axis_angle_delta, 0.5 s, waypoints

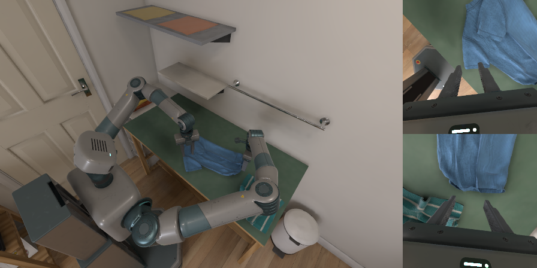R 697 -302 73, 4 1 -100, 97 23 4, 75. L 483 -16 132, 0 0 -100, 87 -50 -1, 44. Base. Camera 44 -499 995, 52 45 -73, 67 -75 2

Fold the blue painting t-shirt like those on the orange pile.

right position: -0.8 0.8 0.1; rotation: 0.58 0.66 0.48 1.0; gripper: 6.7
left position: 0.0 -0.2 -0.7; rotation: -0.06 0.02 1.00 6.5
base: 0.0 0.0 0.0
